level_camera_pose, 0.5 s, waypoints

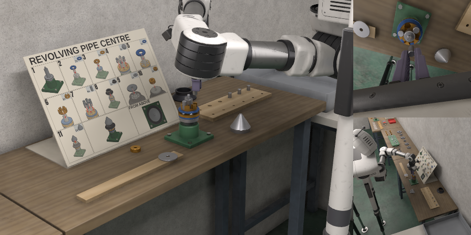R 46 504 1504, 0 100 1, 23 -1 97, 11. Base. Camera 1524, -1 37 93, 100 2 0
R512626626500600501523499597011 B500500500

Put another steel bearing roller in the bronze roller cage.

R512627626500600501523500597007
